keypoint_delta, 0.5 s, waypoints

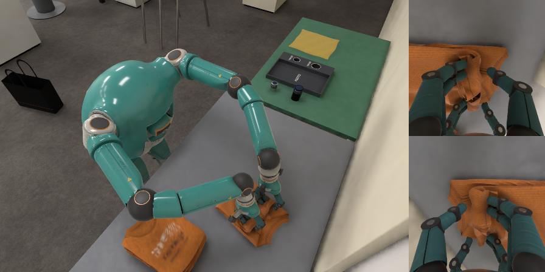R 171 955 360, 23 96 -15, -66 27 70, 36, tips 0 -27 146, 12 26 147, -12 26 147. L 248 956 434, 15 96 -23, 68 -27 -68, 36, tips 0 27 146, 12 -25 147, -12 -27 147. Base. Camera 1000, 0 78 63, 100 0 0

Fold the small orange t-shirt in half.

R507498493511493489507501494t500498500i500502500m500502500 L508499492511492489505501496t500503500i500498500m500495499
